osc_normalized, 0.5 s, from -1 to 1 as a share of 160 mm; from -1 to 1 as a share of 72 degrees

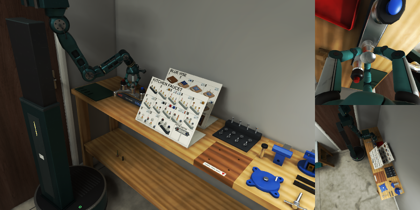R 469 -226 128, 0 0 -100, -96 29 0, 35, tips 0 -26 151, 23 13 151, -22 13 152. Base. Camera -791 -1238 791, 76 47 -45, 55 -83 5

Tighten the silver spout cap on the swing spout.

[0.000, 0.005, -0.004, -0.003, 0.002, 0.568, 0.47, 0.000, -0.031, 0.011, 0.044, 0.022, 0.016, -0.053, 0.033, 0.018, 0.000, 0.000, 0.000]
